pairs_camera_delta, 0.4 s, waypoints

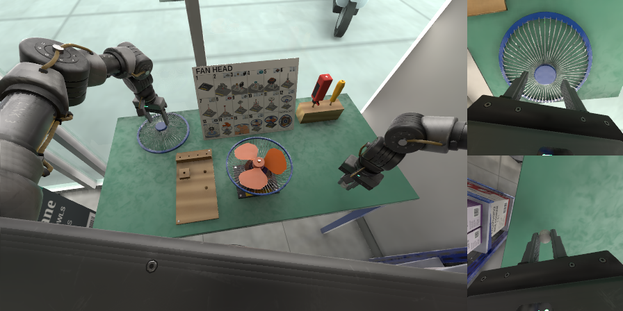R 408 104 698, 0 53 85, -69 -61 38, 23. L -324 -149 823, 0 53 85, -98 -16 11, 65. Camera 697, 0 -53 -85

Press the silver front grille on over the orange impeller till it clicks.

R: position x=-123 y=-63 z=-71 rotation rx=-0.3 ry=+0.0 rz=-0.1 grip=-22 | L: position x=+0 y=+0 z=+0
